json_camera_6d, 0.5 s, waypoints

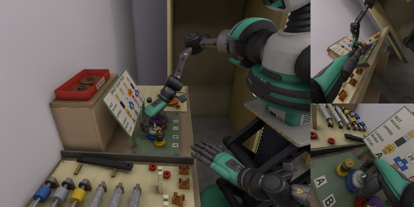R -3 113 858, 2 89 46, -92 20 -34, 65, tips 15 6 125, 24 87 126, 6 87 126, -10 40 65, -22 39 59. L 195 224 623, -20 60 78, 47 75 -45, 30, tips 55 -104 74, 27 -144 97, 4 -153 102, -17 -145 98, -40 -122 85. Base. Camera 547, -3 -88 -47
{"right": {"position": [-0.003, 0.113, 0.858], "rotation": [0.399, 0.418, -0.816, -0.917, 0.202, -0.344], "gripper": 0.065, "thumb": [0.015, 0.006, 0.125], "index": [0.024, 0.087, 0.126], "middle": [0.006, 0.087, 0.126], "ring": [-0.010, 0.040, 0.065], "little": [-0.022, 0.039, 0.059]}, "left": {"position": [0.195, 0.224, 0.623], "rotation": [0.856, -0.277, 0.436, 0.475, 0.754, -0.454], "gripper": 0.030, "thumb": [0.055, -0.104, 0.074], "index": [0.027, -0.144, 0.097], "middle": [0.004, -0.153, 0.102], "ring": [-0.017, -0.145, 0.098], "little": [-0.040, -0.122, 0.085]}, "base": [0.000, 0.000, 0.000]}

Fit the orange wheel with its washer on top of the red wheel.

{"right": {"position": [-0.001, 0.058, 0.840], "rotation": [0.382, 0.426, -0.820, -0.924, 0.205, -0.324], "gripper": 0.089, "thumb": [0.015, -0.007, 0.125], "index": [0.024, 0.100, 0.126], "middle": [0.006, 0.101, 0.126], "ring": [-0.010, 0.040, 0.066], "little": [-0.021, 0.040, 0.058]}, "left": {"position": [0.195, 0.224, 0.623], "rotation": [0.856, -0.277, 0.436, 0.475, 0.754, -0.454], "gripper": 0.030, "thumb": [0.056, -0.104, 0.074], "index": [0.027, -0.143, 0.097], "middle": [0.004, -0.153, 0.102], "ring": [-0.017, -0.145, 0.098], "little": [-0.040, -0.122, 0.085]}, "base": [0.000, 0.000, 0.000]}
